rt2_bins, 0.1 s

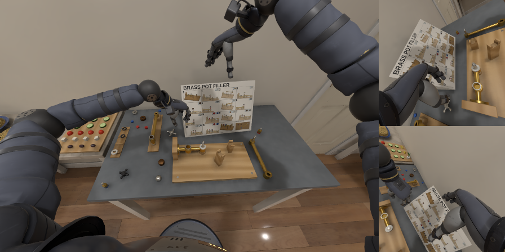R 607 -18 412, 1 0 -100, 71 71 1, 96, tips 15 -12 123, 21 106 124, 4 106 125, -13 107 122, -28 104 102. L 537 120 183, 0 0 -100, -71 71 0, 39, tips 15 -20 124, 24 -74 126, 7 -74 125, -10 -40 66, -21 -39 59. Base. Camera 125 13 609, 67 11 -73, 16 -99 0

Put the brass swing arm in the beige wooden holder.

0 128 128 128 128 128 128 0 128 128 128 129 128 128 128 128 128 128 123 129 128 127 129 128 128 128 128 128 128 153 128 128 128 128 128 128 128 128 128 128 128 128 128 128 128 128 128 128
